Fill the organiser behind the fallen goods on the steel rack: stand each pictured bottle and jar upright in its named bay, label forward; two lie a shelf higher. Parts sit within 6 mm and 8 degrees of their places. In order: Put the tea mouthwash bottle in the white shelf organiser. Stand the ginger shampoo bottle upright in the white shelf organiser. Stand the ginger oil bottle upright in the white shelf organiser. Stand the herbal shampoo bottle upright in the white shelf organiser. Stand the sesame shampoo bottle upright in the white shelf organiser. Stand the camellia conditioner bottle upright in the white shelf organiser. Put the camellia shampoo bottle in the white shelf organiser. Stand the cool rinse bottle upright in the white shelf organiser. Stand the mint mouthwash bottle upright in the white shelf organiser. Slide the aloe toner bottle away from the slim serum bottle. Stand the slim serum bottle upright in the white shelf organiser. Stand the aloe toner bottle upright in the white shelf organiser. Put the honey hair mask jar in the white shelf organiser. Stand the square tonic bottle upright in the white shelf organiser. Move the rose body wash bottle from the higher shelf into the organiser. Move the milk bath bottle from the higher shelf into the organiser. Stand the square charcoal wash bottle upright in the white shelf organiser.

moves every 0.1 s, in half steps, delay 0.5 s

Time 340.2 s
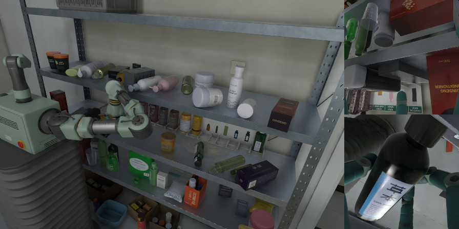C527 R430651505491599514590514459039t500457646i509517640m489518640e475615443 L279689586543585531414527544142t500582647i571459647m429459647e202651523

B500449499
B500444499
B499440499
B499436499
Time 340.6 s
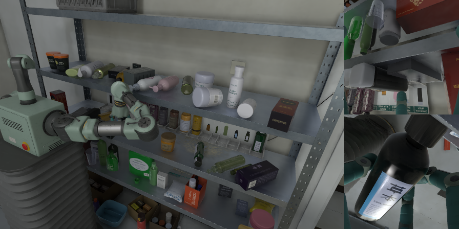C527 R440651500491599514590514459039t500457646i509517640m489518641e483615438 L289689581543585531415527545142t500582647i571459647m429459647e210651519

B500434499
B500433499
B499433499
B499433499
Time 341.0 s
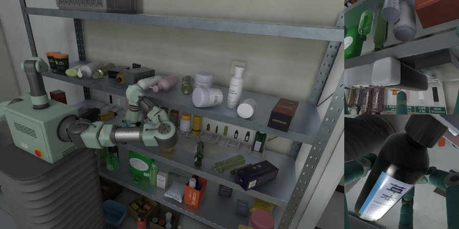C527 R461651490491599515590514459039t500457646i509517640m489518641e502615428 L310689571543585531415527545142t500582647i571459647m429459647e230651510

B500434499
B500437499
B500442499
B500446499
